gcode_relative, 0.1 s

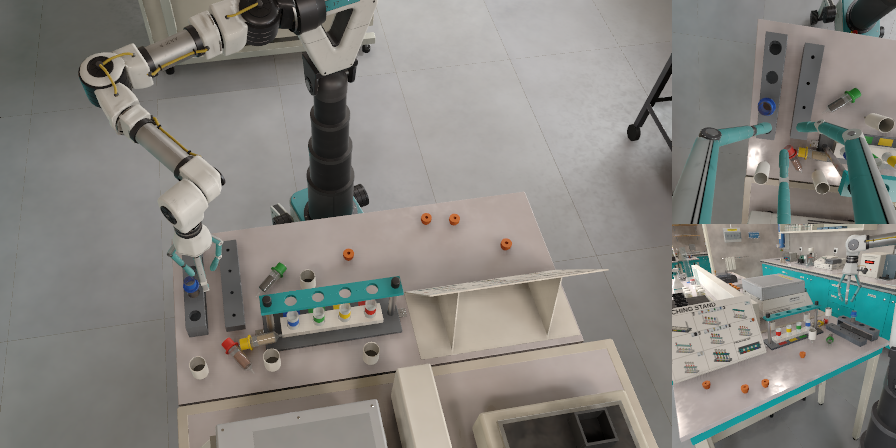R 427 -548 182, 0 0 -100, 62 78 0, 44, tips 0 -28 199, 24 14 200, -24 14 199. Base. Camera 1296 -630 1624, -50 25 -83, 44 90 1

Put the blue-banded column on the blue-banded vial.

G91 G1 X-4.7 Y-5.0 Z-9.5 A-0.1 B-0.4 C0.0 S44.0
